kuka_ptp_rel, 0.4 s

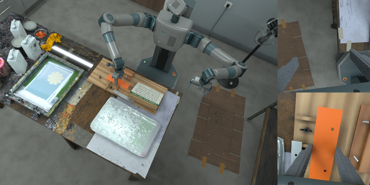R joints 120 33 -127 94 -65 71 141, 646 -234 76, 0 0 -100, -100 6 0, 56. L joints 113 62 -90 109 -73 105 -131, 523 380 186, 0 0 -100, 0 -100 0, 128. Torso joints 546. Base. Camera 1447 122 1579, -46 -9 -88, -39 91 11

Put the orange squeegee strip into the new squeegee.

R: PTP_REL {A1 3.74, A2 5.54, A3 -1.52, A4 12.16, A5 -3.00, A6 -1.43, A7 6.23}
R: GRIP(47.0)
L: PTP_REL {A1 -0.05, A2 -0.02, A3 -0.02, A4 -0.09, A5 -0.03, A6 -0.02, A7 -0.08}
